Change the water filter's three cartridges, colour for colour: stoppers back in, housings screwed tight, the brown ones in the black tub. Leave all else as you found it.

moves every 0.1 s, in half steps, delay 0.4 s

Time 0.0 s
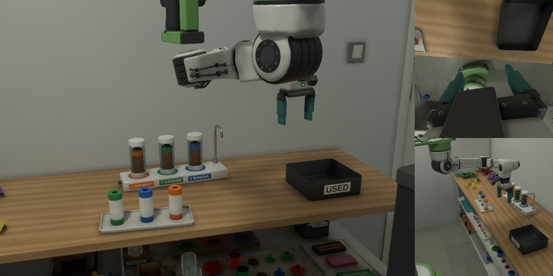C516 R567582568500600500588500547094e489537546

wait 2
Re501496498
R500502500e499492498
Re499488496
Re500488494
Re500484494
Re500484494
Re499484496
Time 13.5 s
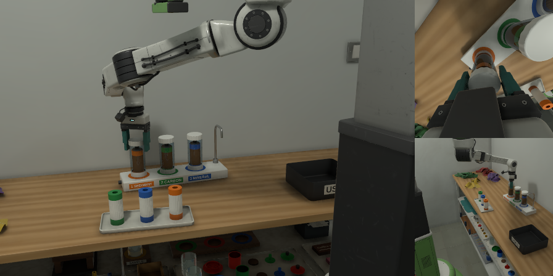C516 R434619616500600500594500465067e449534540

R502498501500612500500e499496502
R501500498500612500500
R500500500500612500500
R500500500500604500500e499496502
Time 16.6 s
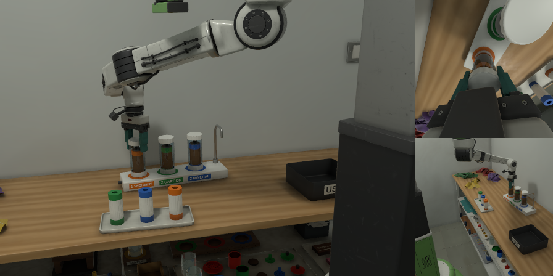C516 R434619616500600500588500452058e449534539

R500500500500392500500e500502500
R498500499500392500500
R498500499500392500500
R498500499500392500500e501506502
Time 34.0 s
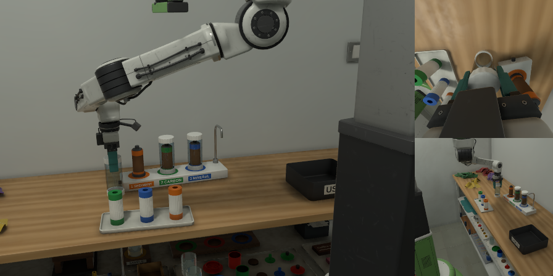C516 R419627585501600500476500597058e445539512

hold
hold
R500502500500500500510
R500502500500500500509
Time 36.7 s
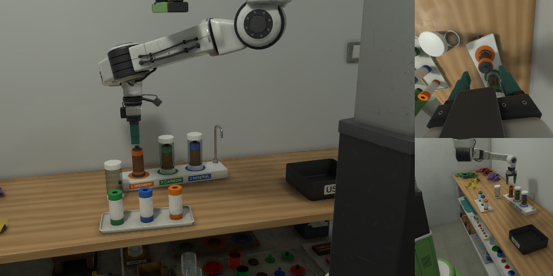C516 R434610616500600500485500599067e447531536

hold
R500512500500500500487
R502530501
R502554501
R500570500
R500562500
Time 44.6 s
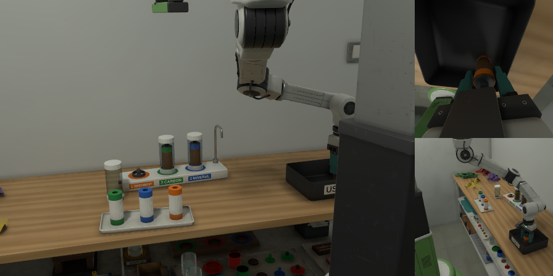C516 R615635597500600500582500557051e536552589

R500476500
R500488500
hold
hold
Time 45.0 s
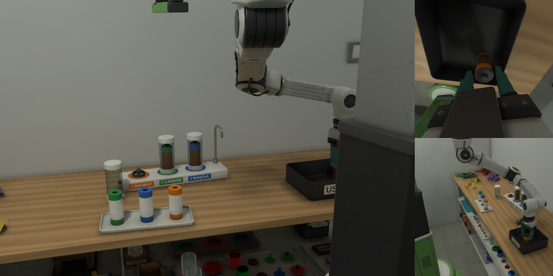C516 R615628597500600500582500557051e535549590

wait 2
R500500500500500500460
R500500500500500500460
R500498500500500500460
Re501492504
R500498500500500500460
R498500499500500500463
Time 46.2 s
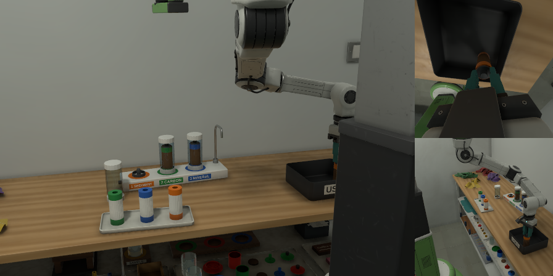C516 R615626597500600500582500557024e535547591

R501494498
R501480498
R492470498500498500500
R479464494500496500500
R456470485500490500500
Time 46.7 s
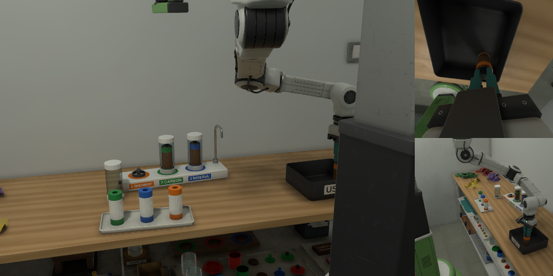C516 R614626597500600500582500557015e534547591

R428482475500484500500e426496497
R406492466500480500500e407500489
R396492463498478501500e397502480
R394492463498476501500e396506471
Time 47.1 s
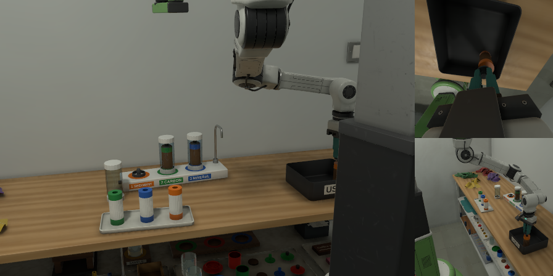C516 R613622597500600500581500558014e531545592

R393494460499476502500e394502465
R393494460499476502500e393498458
R392492462500476500500e394494450
R392494462500476500500e394492442
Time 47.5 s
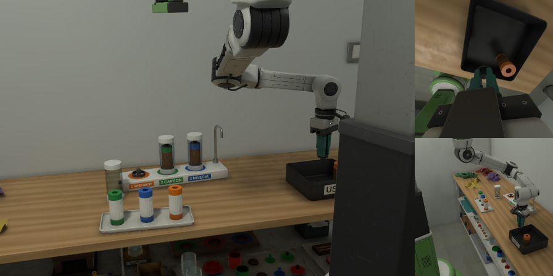C516 R594618590501600500572499569014e512545590

R392494462499476502500e398486437
R394492463498476501500e400480429
R394492463498476501500e401476419
R392494462500474500500e406468410
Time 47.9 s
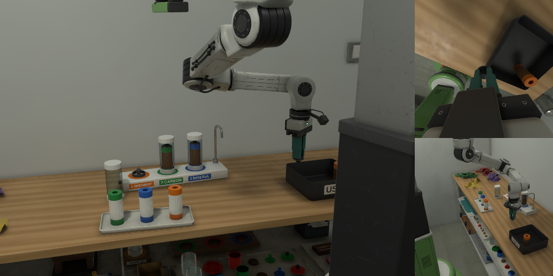C516 R574617583500600500561499579014e489545581

R394494463500474500500
R394492463499476502500
R392492462499476502500e427454387
R392494462500476500500e437446381
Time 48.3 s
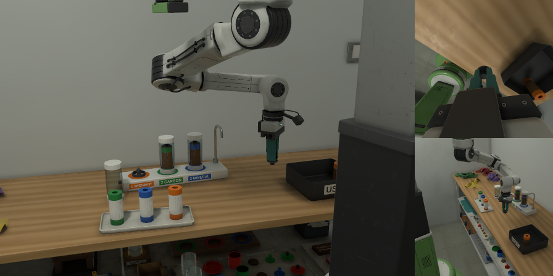C516 R548615574500600500543500590014e467541565

R394494463500476500500e445444375
R394492463498476499500e458440375
R394492463498476499500e472456362
R392492462499476502500e487486338
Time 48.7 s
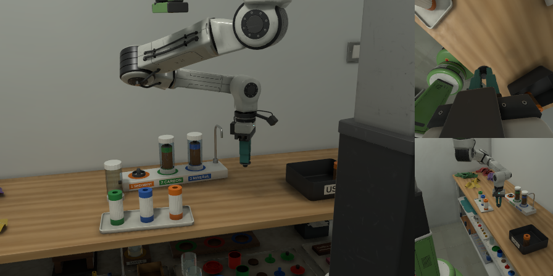C516 R525614566500600500526500597014e449533542

R392494462501476502500e506502337
R398494464500476500500e521508356
R407494468500478500500e525504380
R426494474500482500500e526510412
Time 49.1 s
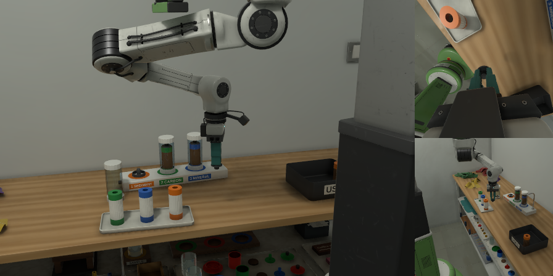C516 R503612558501600500508500600014e440521514

R449496483499488502500e521516444
R474498490499492502500e512510474
R490500497
hold
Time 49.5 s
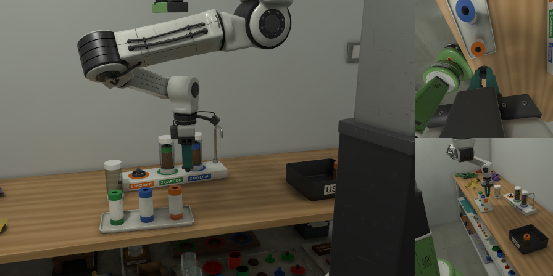C516 R481611550501600500491500600014e443522483

R500500500
hold
hold
hold
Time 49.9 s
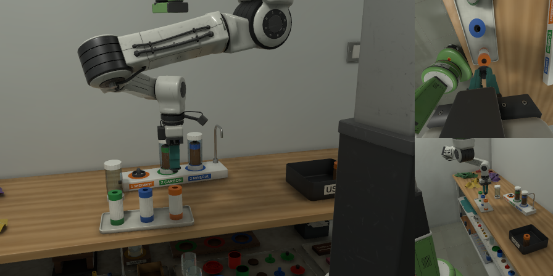C516 R474610548500600500484500599014e446524475

hold
R500510500
R498522499
R498540501
R498552501
R499548502
R500534500
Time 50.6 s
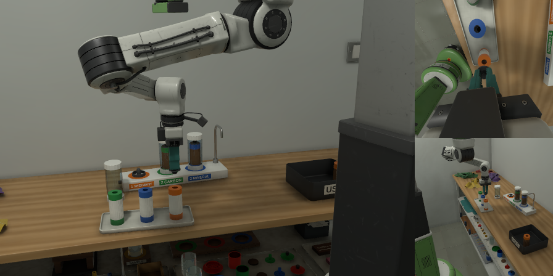C516 R474612548500600500484500599014e446524475

R500524500
R500518500
R500514500e499504504
R500510500e497498503
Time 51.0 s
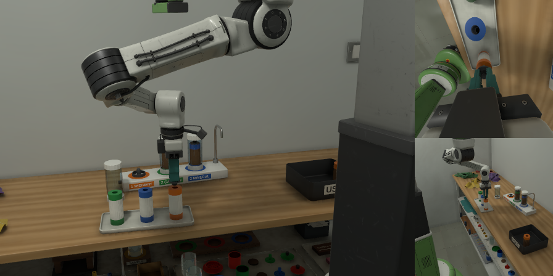C516 R473622548500600500484500599014e447531476

R500506500e499500502
hold
hold
hold
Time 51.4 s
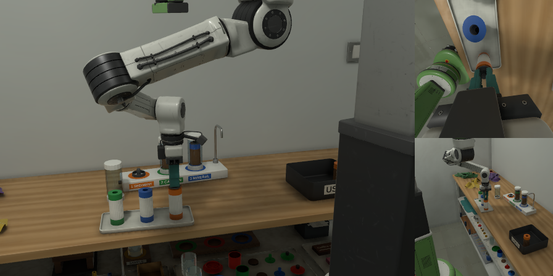C516 R473626548500600500484500599014e448533476

R500502500500500500540
hold
hold
hold
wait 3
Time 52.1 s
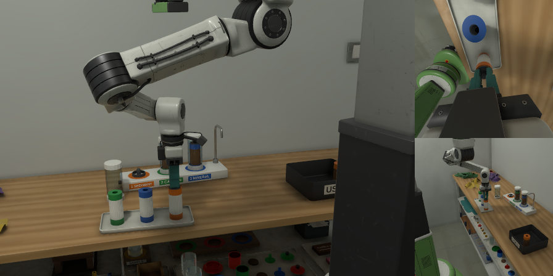C516 R473626548500600500484500599014e448533477

hold
hold
hold
R502502501
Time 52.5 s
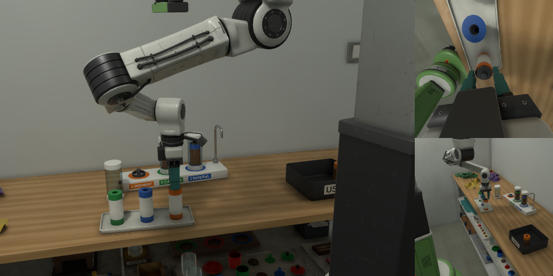C516 R473626548500600500484500599046e448533477

R502510501
R502522499
R502536499
R502538501
R500528500
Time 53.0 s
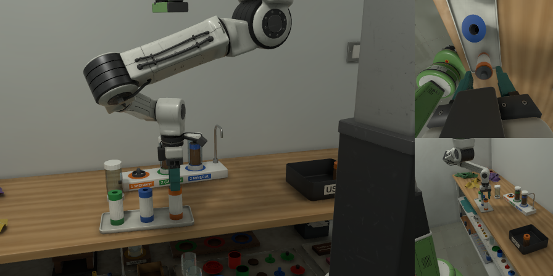C516 R473627548500600500484500599054e448534477

R500516500
hold
hold
hold
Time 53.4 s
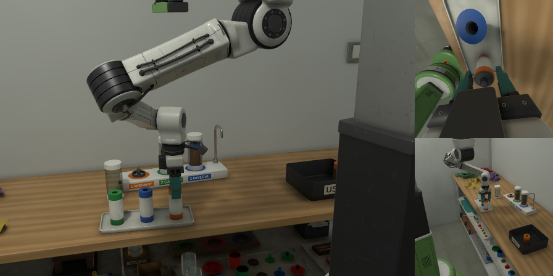C516 R474633548500600500484500599054e449538477

R500498500500500500460
R500498500500500500460
R500500500500500500460
R500500500500500500460
R500500500500500500460
R500500500500500500490
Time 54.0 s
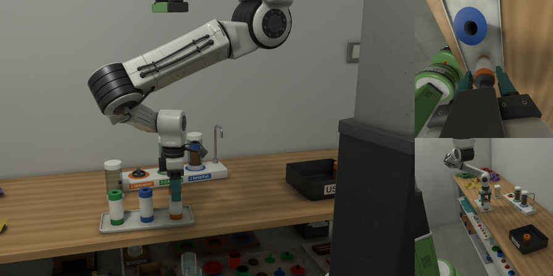C516 R474635548500600500485500599054e450539478

R500494500500500500490
R500482500500500500490
R500462500
R497438503e486460498
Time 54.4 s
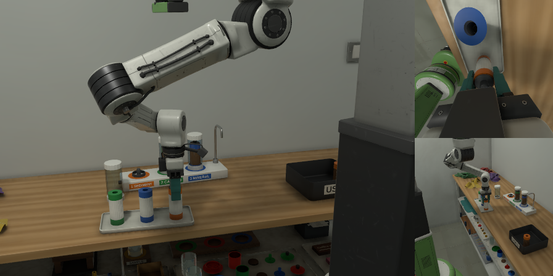C516 R473635548500600500485500599042e450539478

R491430518e480454511
R478434539
R465450563
R453468582
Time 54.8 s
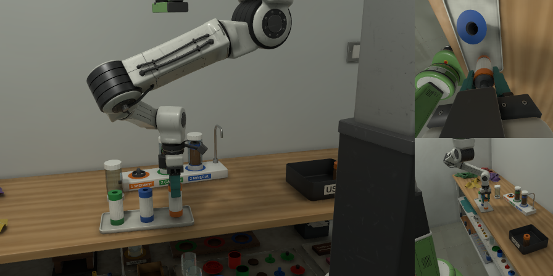C516 R473631548500600500485500599042e449537477

R448484593e482498576
R447492595e485500579
R447496595e491504581
R445498594e495504582
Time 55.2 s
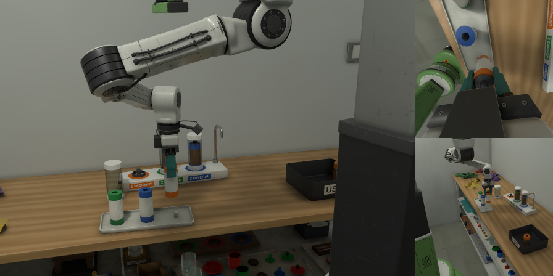C516 R469618556500600500485500599042e445529482

R445500594e499506581
R445500594e504508585
R445500594e508506588
R445498596e513504591
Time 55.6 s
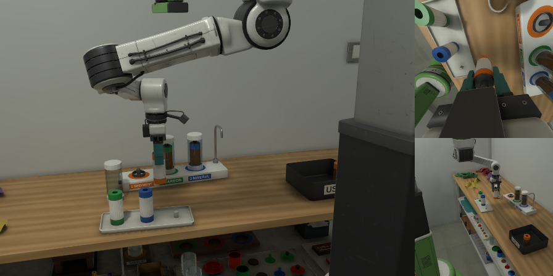C516 R457616576500600500485500599042e442530499

R448498591e518506589
R453498582e522504581
R463500562e520504566
R475500543e516502546
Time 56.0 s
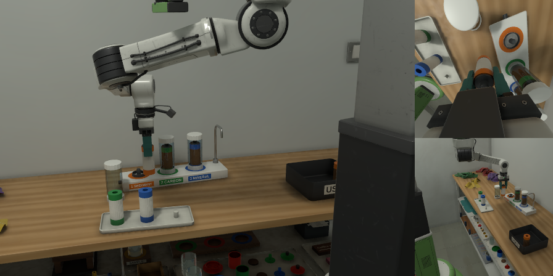C516 R447616594500600500485500599042e442531518

R485500523e508498523
Re502498507
hold
hold
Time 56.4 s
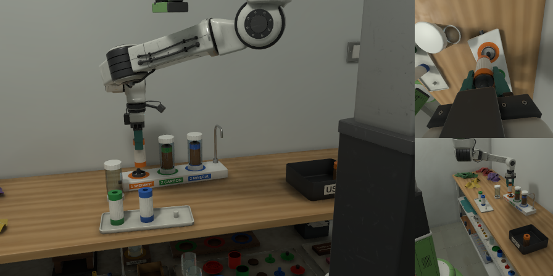C516 R436615613500600500485500599042e447532535

hold
hold
R500508500
R500518500
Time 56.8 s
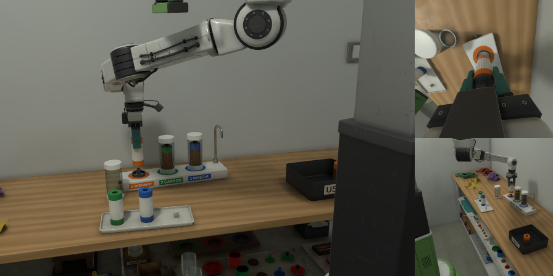C516 R434616616500600500485500599042e448532539

R500528500
R498530499
R500530500
R500526500
R501522498
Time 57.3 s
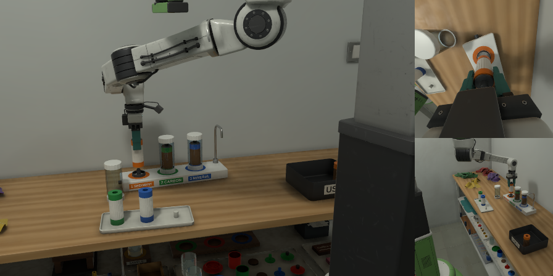C516 R434618616500600500485500599042e448533539

R501518498
R500510500
hold
hold
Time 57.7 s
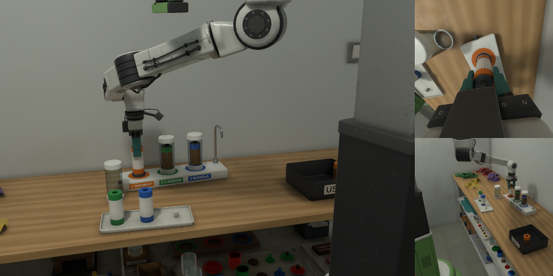C516 R434624616500600500485500599042e450537540

R502502501500500500531
hold
hold
hold
hold
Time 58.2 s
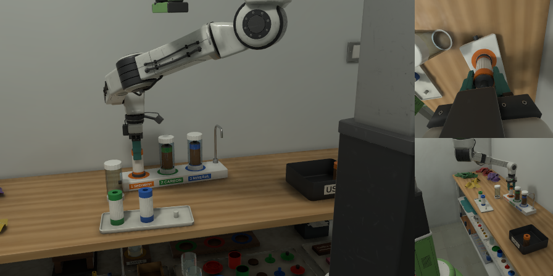C516 R434626616500600500485500599042e451538541

hold
hold
hold
R500492500
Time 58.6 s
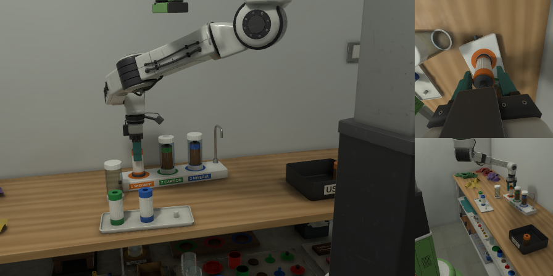C516 R434627616500600500485500599062e451539541

R500482500
R500464500
R500442500e483462487
R497436495
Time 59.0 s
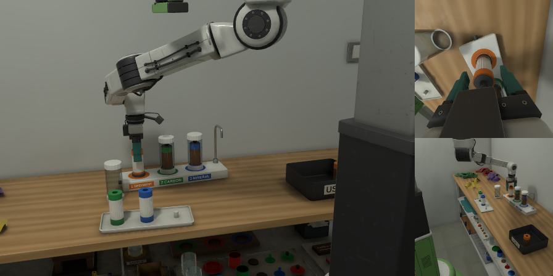C516 R434627616500600500485500599073e451539541

R492446485
R484466468
R473486444
R462500422
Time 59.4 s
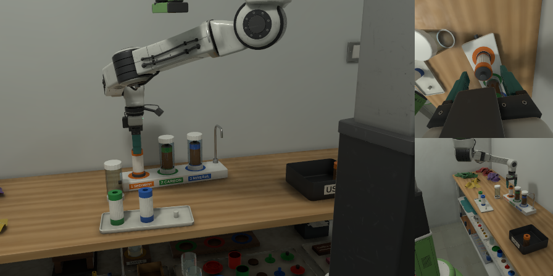C516 R434617616500600500485500599073e449534539

R456506410e482496420
R456506410e486494421
R459504419e490494426
R471502437
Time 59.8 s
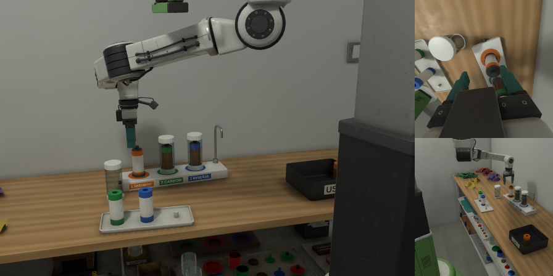C516 R430612607500600500484500599073e445530531

R479502456
R490502476
R497500491
hold
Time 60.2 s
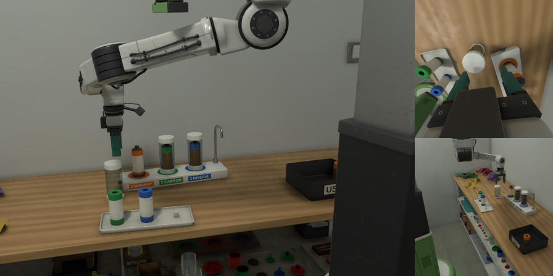C516 R421613590500600500485500599073e442529515

hold
R500500500
hold
hold
R500508500
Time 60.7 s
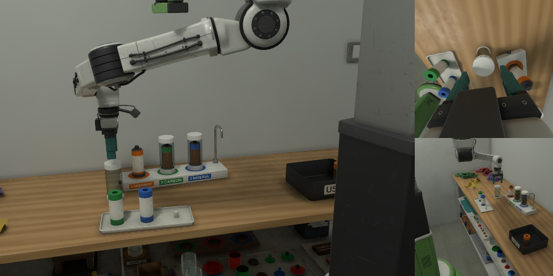C516 R419613585500600500485500599073e441529510

R501518498
R499536498
R498550499
R500558500
R502556501
R500542500e509522511
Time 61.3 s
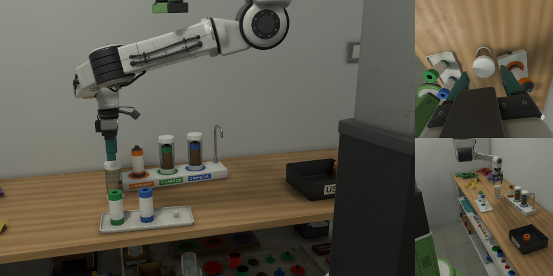C516 R419614585500600500485500599073e442531510

R500526500e504508507
R500510500
hold
hold
